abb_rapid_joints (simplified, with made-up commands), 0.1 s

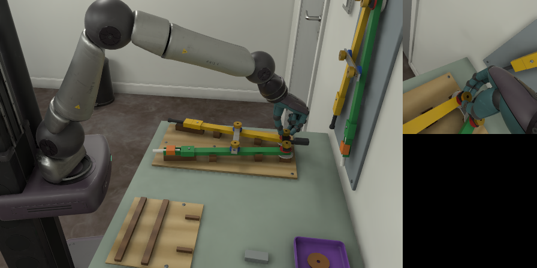R joints 21 32 27 82 -11 32 -7, 666 13 67, -1 0 -100, 98 20 -1, 15, tips 15 31 124, 24 62 125, 6 61 125, -9 40 58, -21 40 53. Torso joints 491. Base. Camera 335 -785 593, 9 83 -54, 99 -12 -1
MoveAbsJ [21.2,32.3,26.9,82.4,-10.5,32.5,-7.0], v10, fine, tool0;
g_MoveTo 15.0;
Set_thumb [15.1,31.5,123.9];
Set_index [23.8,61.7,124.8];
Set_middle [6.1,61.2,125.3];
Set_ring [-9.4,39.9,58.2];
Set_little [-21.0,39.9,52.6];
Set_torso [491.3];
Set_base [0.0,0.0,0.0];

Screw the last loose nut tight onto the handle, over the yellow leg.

MoveAbsJ [1.9,28.9,5.9,83.8,-20.4,32.6,27.2], v1000, fine, tool0;
g_MoveTo 0.0;
Set_thumb [16.1,45.1,119.8];
Set_index [22.8,55.0,123.2];
Set_middle [5.8,53.8,122.0];
Set_ring [-10.4,41.0,56.5];
Set_little [-21.0,40.9,51.0];
